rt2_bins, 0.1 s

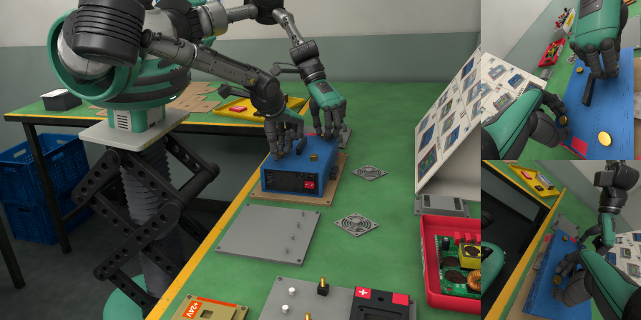R 404 -43 89, 0 -1 -100, 16 99 -1, 27, tips 15 26 125, 24 68 125, 6 67 125, -10 40 66, -21 39 59. L 484 98 87, 1 2 -100, -73 69 0, 27, tips 15 -26 124, 24 -67 125, 6 -68 126, -10 -40 66, -21 -39 59. Base. Camera 681 -938 492, -36 84 -41, 93 36 -8

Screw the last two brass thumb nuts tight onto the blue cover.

0 128 128 128 128 128 158 184 128 128 128 128 128 128 128 128 128 128 128 128 128 128 128 128 128 128 128 128 158 184 128 128 128 128 128 128 128 128 128 128 128 128 128 128 128 128 128 128
